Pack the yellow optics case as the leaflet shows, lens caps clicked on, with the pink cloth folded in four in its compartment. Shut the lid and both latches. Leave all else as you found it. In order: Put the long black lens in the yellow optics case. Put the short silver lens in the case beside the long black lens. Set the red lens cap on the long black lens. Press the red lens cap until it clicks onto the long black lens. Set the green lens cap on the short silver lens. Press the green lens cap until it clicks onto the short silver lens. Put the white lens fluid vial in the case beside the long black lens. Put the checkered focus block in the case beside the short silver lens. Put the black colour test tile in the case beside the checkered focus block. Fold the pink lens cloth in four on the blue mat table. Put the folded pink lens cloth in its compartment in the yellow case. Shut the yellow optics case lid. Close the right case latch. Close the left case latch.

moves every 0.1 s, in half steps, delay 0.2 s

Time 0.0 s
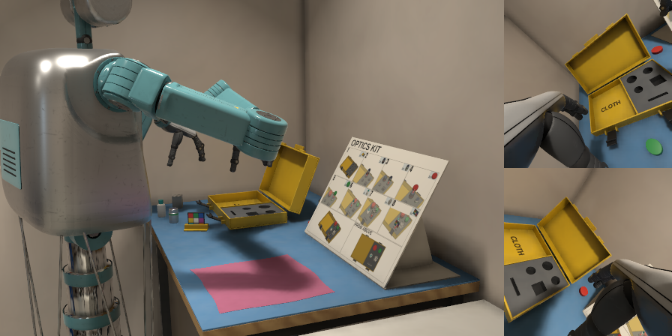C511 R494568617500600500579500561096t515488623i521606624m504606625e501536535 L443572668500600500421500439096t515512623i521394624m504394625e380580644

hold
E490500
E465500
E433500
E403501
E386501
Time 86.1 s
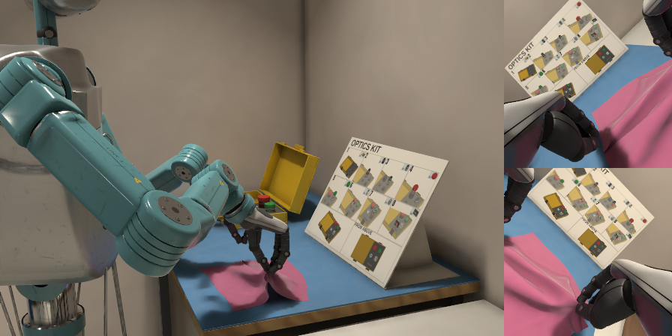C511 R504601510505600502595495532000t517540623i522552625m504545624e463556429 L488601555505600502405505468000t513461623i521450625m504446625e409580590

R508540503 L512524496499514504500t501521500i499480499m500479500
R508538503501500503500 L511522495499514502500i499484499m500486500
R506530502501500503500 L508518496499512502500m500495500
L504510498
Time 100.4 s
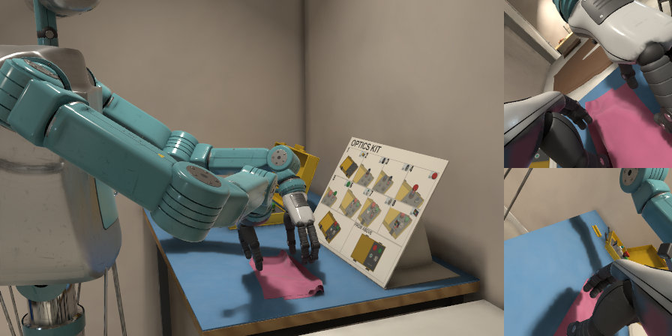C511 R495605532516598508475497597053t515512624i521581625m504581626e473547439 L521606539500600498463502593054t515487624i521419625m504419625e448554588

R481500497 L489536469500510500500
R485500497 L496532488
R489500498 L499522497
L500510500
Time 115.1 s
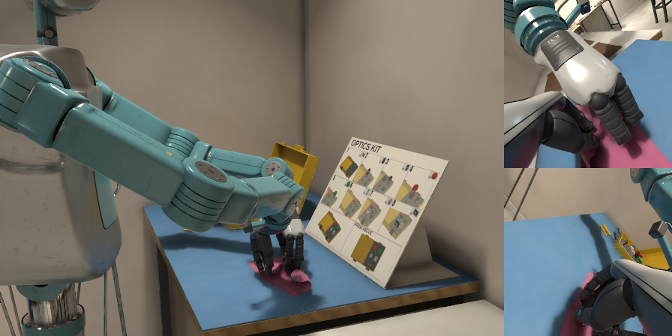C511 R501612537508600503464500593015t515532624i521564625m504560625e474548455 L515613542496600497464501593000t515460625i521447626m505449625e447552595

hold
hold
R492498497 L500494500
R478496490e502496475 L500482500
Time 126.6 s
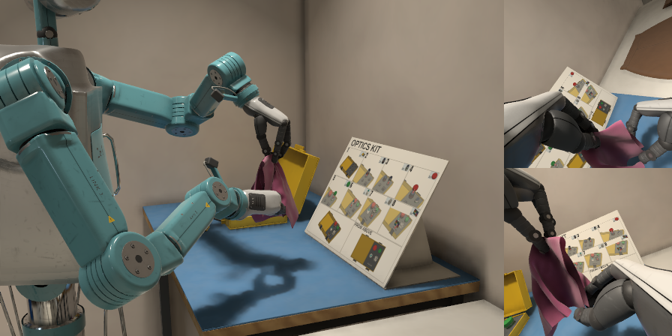C511 R502579544503542591600500497007t516534624i521554626m504558626e446572436 L507551552500600500402500521000t515460625i521447626m505449625e449533614

Rt500505500i500496499m500494499
Rt500505500i500496499m500494500
Rt500503499i500497499m500499499
Rt501514496i499492497m500496498
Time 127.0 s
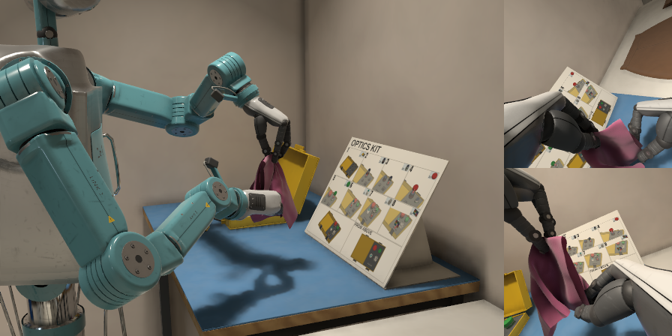C511 R502579544503542591600500497000t515536625i521550625m504551626e446572436 L507551552500600500402500521000t515460625i521447626m505449625e449533614

Rt502524491i498485494m501493496
Rt503531487i497481491m501490495
hold
hold
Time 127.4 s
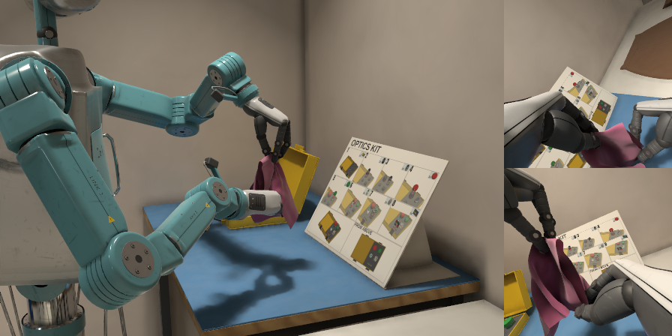C511 R502579544503542591600500497000t515537625i520549625m504549625e446572436 L507551552500600500402500521000t515460625i521447626m505449625e449533614

hold
hold
hold
hold
hold
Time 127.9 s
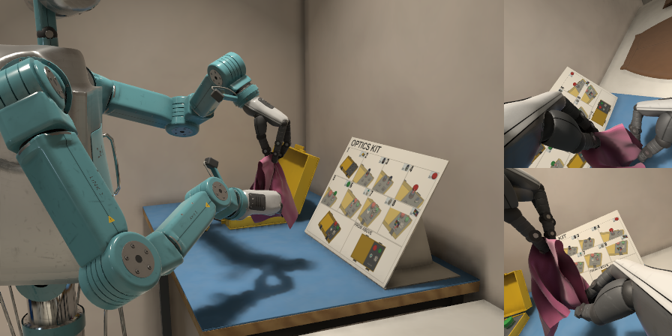C511 R502579544503542591600500497000t516537625i521549625m505546624e446572436 L507551552500600500402500521000t515460625i521447626m505449625e449533614

hold
R503488488496498499500 L500498500498498499500
R508470474490498501500 L499496502496496499500
R510452459486498500500e544454459 L501494503492494502500
R514440449483496501500 L499492504489492502500
R515428452480494501500 L499492504484490502500
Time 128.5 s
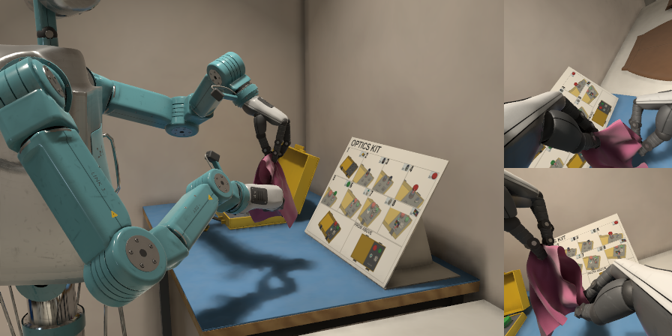C511 R503575541502547588600500497000t516537625i521549625m505546624e449569433 L507551552500600498402500519000t515460625i521447626m505449625e449533615

R514422461477496502500 L499490504484490502500
R509416475477496499500 L498490506484490502500
R509412487477496499500 L498490506484490502500
R508410496478496500500e560428518 L497490505484490502500
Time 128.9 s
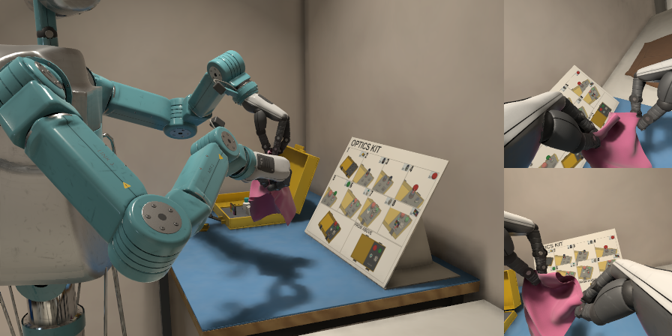C511 R506560531500560580600500500000t516537625i521549625m505546624e460556425 L507549553499599487401501512000t515460625i521447626m505449625e447534616

R506412499480496501500 L498492503486492503500
R506428499483496501500 L499494504492494502500
R506448499488498499500 L501496503494494501500
R503472499
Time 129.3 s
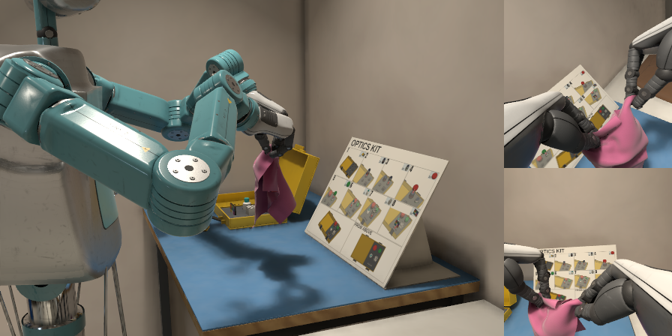C511 R507541529498571570600500503000t516538625i521549625m505546624e472541429 L506547553499597476400500505000t515460625i521447626m505449625e445536618

hold
R500500500500500500500
hold
hold
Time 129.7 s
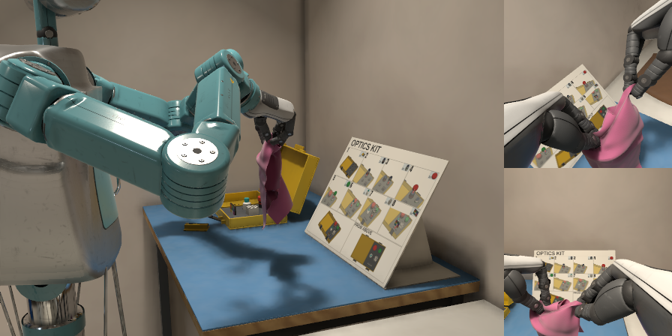C511 R507536529498574567600500504000t516538625i521549625m505546624e476536431 L507546553499597474400500503000t515460625i521447626m505449625e445536618

hold
hold
hold
hold
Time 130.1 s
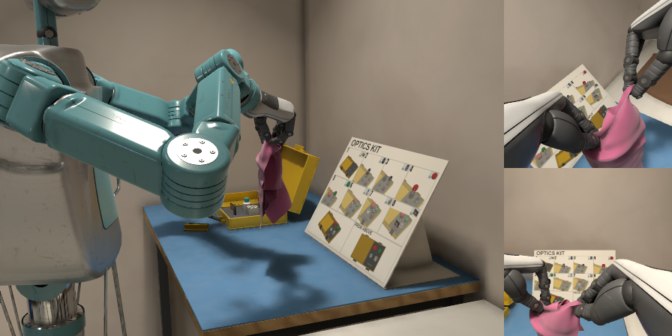C511 R507537529498574567600500504000t516538625i521549625m505546624e476536431 L507546553499597475400500503000t515460625i521447626m505449625e445536618

hold
hold
hold
hold
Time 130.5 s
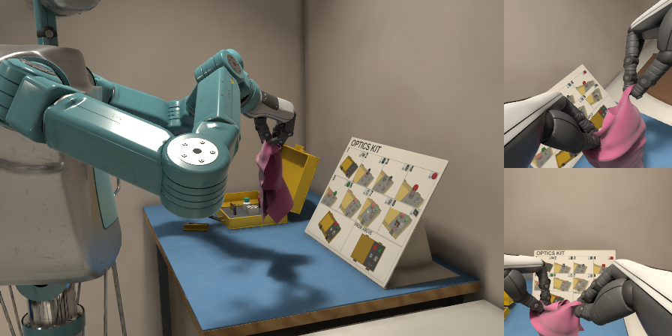C511 R507537529498574567600500504000t516538625i521549625m505546624e476536431 L507546553499597475400500503000t515460625i521447626m505449625e445536618

hold
hold
hold
hold
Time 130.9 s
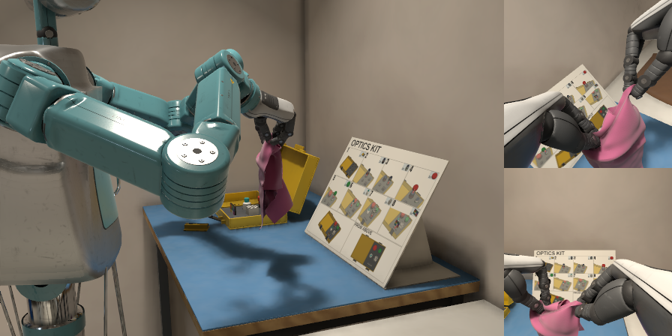C511 R507537529498574567600500504000t516538625i521549625m505546624e476536431 L507546553499597475400500503000t515460625i521447626m505449625e445536618

hold
hold
hold
hold
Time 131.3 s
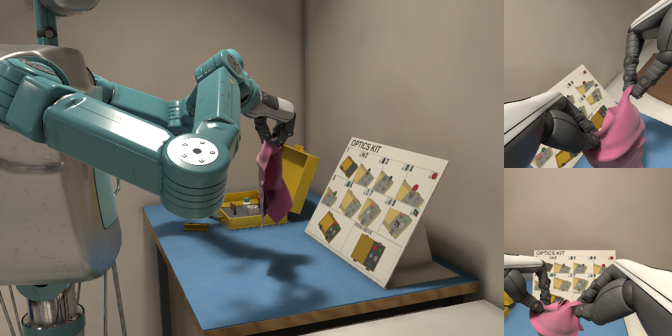C511 R507537529498574567600500504000t516538625i521549625m505546624e476536431 L507546553499597475400500503000t515460625i521447626m505449625e445536618

hold
hold
hold
hold
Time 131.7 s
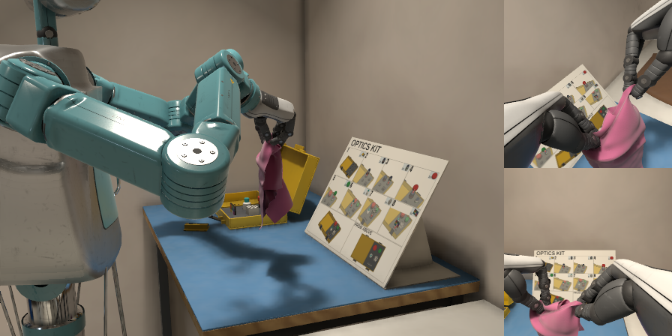C511 R507537529498574567600500504000t516538625i521549625m505546624e476536431 L507546553499597475400500503000t515460625i521447626m505449625e445536618

hold
Lt503471487
Lt502482492i499512495m499502497
Lt500501498i500494500m499491500
Lt500513499i500490499m499486500
Lt500516500i500484499m500484501
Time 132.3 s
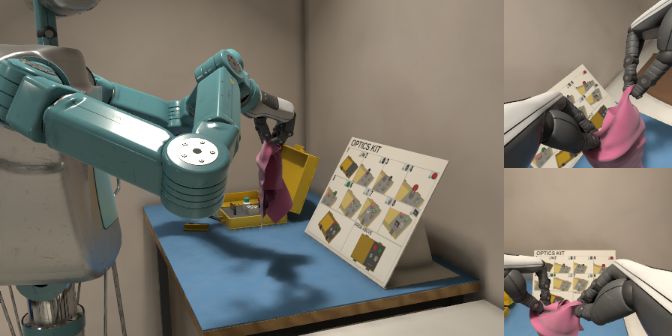C511 R507537529498574567600500504000t516538625i521549625m505546624e476536431 L507546553499597475400500503000t515460625i521447626m505449625e445536618

Lt500514500
Lt500506500i500493500m500495500
Lt500501500i500499500m500499500
L499500502497500501500t500502500i500499500m500498500
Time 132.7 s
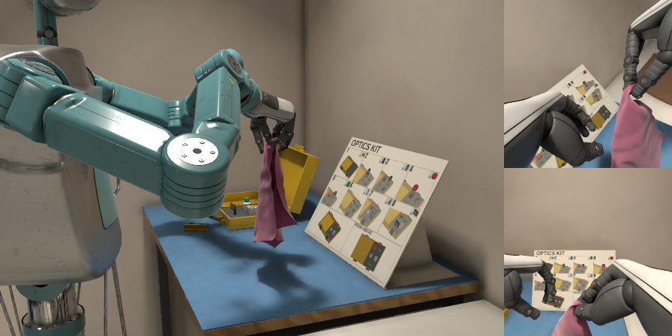C511 R507537529498574567600500504000t516538625i521549625m505546624e476536431 L507546553499597475400500503024t515473624i521434625m504433625e445536618

R500498500497500501500 L497504508493498500500t500507500i500494500m500493500
R500496500496500499500 L495508518488496499500m500494500
R500494500496498499500 L490514529479492498500t500505500
R500494500493498500500 L489520538472488498500e442526544
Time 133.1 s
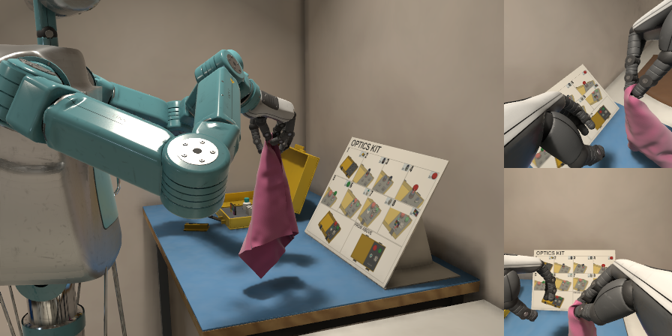C511 R507536529498575567600500504000t516538625i521549625m505546624e476536431 L506546554499596472400500503031t515476624i521430625m504430625e444537619

R501492498491498499500 L488528540468488501500
R500492500491498499500 L488534536468488501500
R501492498492500502500 L489540524468488498500
R501492498493500500500 L491546513467488495500
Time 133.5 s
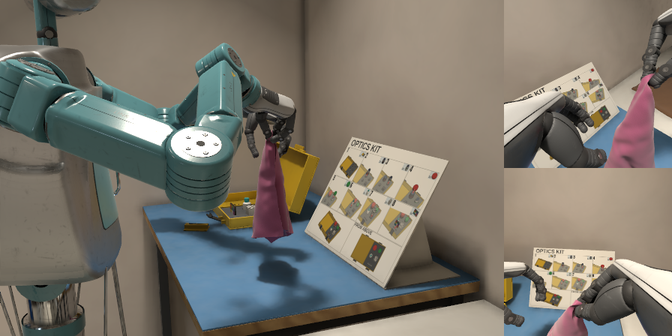C511 R507535529497578563600500505000t516538625i521549625m505546624e478533433 L504550561503589455400500495040t515481624i521426625m504426625e432543627

R501494498491498499500 L495556504467488495500
R501492498491498499500 L495564497467488495500
R501492498493498500500 L496566495468490493500
R498492499493498500500 L496566495468490493500
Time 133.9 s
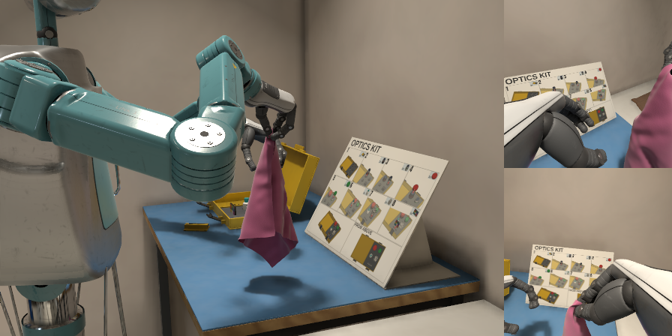C511 R508534528497581558600500506000t516538625i521549625m505546624e479530434 L503560563510576435401501486040t515481624i521426625m504426625e418551630

R498492499491500499500 L494566494468488493500
R501494498491500499500 L496562495470490495500
R503494499494498501500 L499546494478492497500
R501496498497498501500 L499530497485494497500
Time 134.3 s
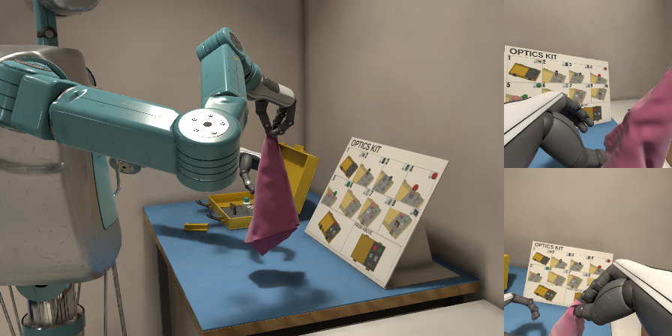C511 R507532528497585553600500506000t516538625i521549625m505546624e481527436 L502574561518558420402501478040t515481624i521426625m504426625e405561627

R500498500497500501500 L499514497
hold
R500500500500500500500 L500500500
hold
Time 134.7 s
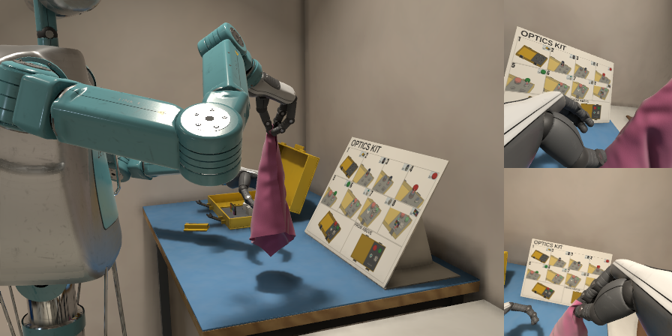C511 R508531527496587550600500507000t515538625i521549625m505546624e481526437 L502580561523547415403500474040t515481624i521426625m504426625e401564624

hold
hold
hold
hold
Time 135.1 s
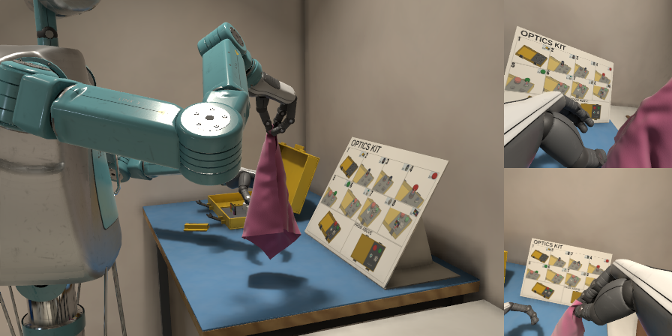C511 R508531527496587550600500507000t515538625i521549625m505546624e481526437 L502580560523547415403500474040t515481624i521426625m504426625e401565624

hold
hold
hold
hold
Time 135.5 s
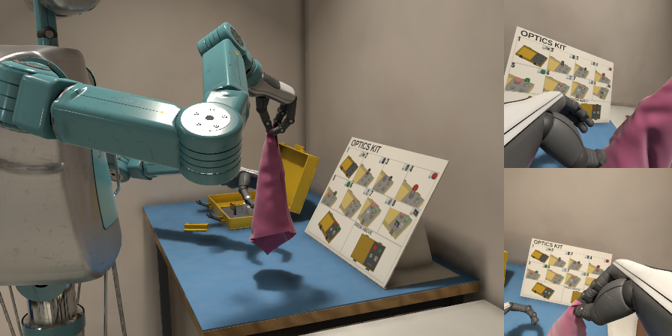C511 R508531527496587550600500507000t515538625i521549625m505546624e481526437 L502580561523547415403500474040t515481624i521426625m504426625e401564624

hold
hold
hold
hold
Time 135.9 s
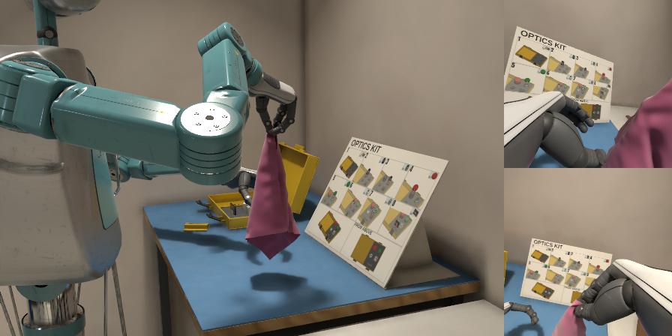C511 R508531527496587550600500507000t515538625i521549625m505546624e481526437 L502580561523547415403500474040t515481624i521426625m504426625e401564624

hold
hold
hold
hold
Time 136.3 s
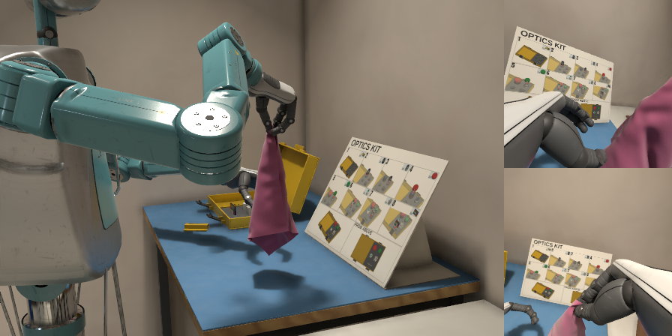C511 R508531527496587550600500507000t515538625i521549625m505546624e481526437 L502580561523547415403500474040t515481624i521426625m504426625e401564624

hold
hold
hold
hold
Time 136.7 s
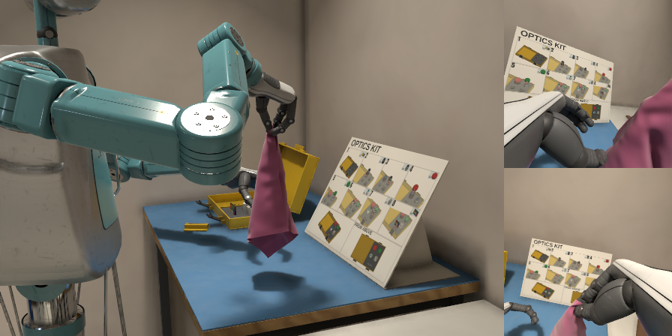C511 R508531527496587550600500507000t515538625i521549625m505546624e481526437 L502580561523547415403500474040t515481624i521426625m504426625e401564624

hold
hold
hold
hold
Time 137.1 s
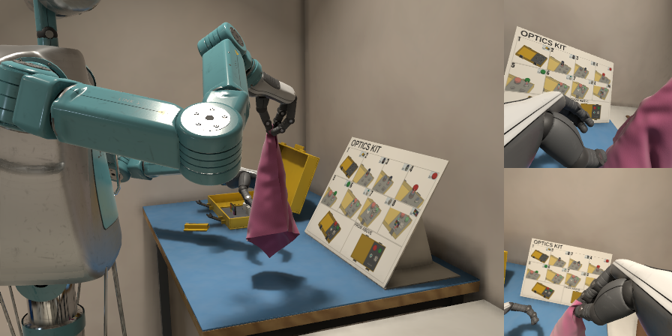C511 R508531527496587550600500507000t515538625i521549625m505546624e481526437 L502580561523547415403500474040t515481624i521426625m504426625e401564624

hold
hold
hold
hold
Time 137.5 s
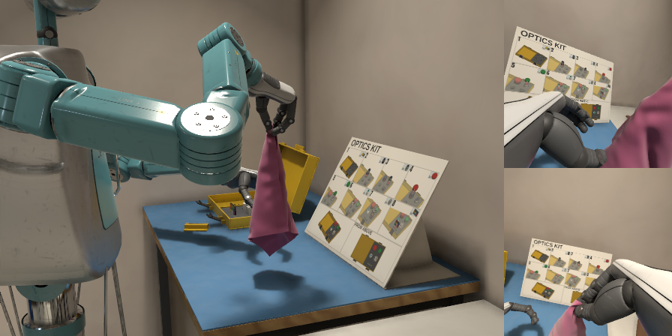C511 R508531527496587550600500507000t515538625i521549625m505546624e481526437 L502580561523547415403500474040t515481624i521426625m504426625e401564624

hold
hold
hold
hold
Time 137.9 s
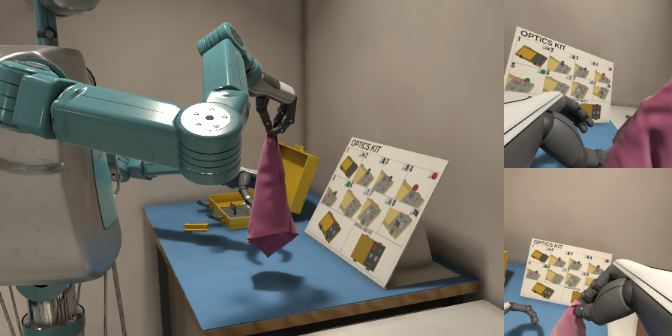C511 R508531527496587550600500507000t515538625i521549625m505546624e481526437 L502580561523547415403500474040t515481624i521426625m504426625e401564624

R499500502498494499500
R499500502499486497500 L500500500500502500500
R498498499498478496500 L500498500500504500500
R497500498496470495500 L503498499502504501500
R496500499496466495500 L503498499502504501500
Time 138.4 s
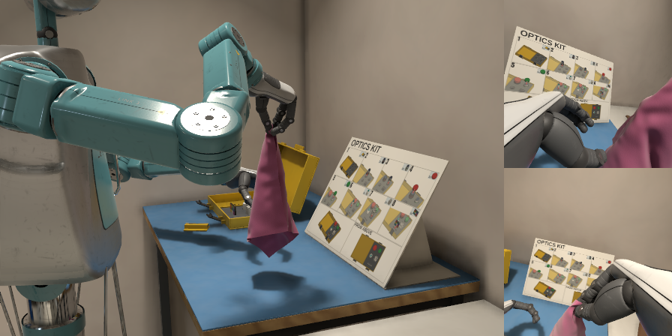C511 R507531527495587549599499512000t515538625i521549625m505546624e481526436 L502580561523547415403500475040t515481624i521426625m504426625e401564624

R497500501496466495500 L502498501502506501500
R497498501496464495500 L503498502503508499500
R496498499496464495500 L503496502503508499500
R496498499496466495500e501488496 L503496499503508499500
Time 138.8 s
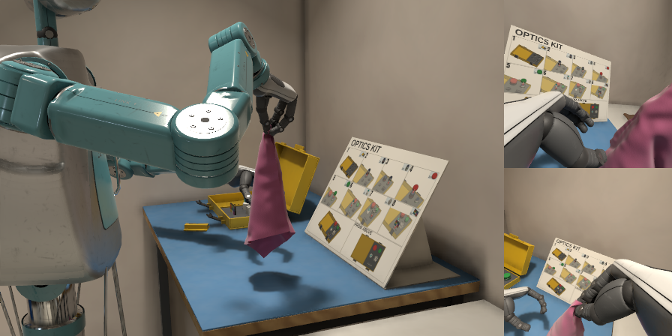C511 R506531527487589544594496535000t515538625i521549625m505546624e480526434 L502580560519548414402500478040t515481624i521426625m504426625e403562626

R494500501496466495500 L503496499504510501500
R496500502496464495500 L504496501504510501500
R496498502496464495500 L504496501503510502500
R494498501494464494500 L504496501503510502500
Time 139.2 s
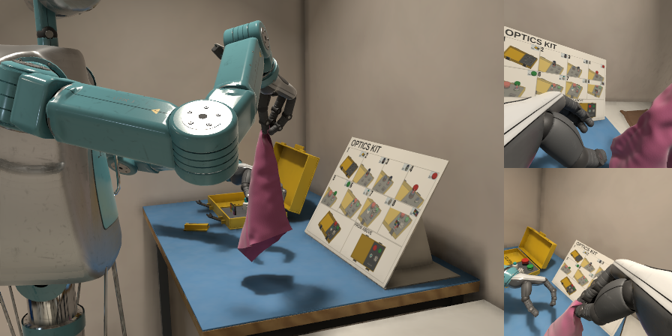C511 R505531527480591537581494558000t515538625i521549625m505546624e480525432 L503579561514550415401501485040t515481624i521426625m504426625e406560628

R496498499494464494500 L504494501503510499500
R496500499496466495500 L503496499503512499500
R494500501496466495500 L504496501504512501500
R494500501494464494500 L504496501504510501500
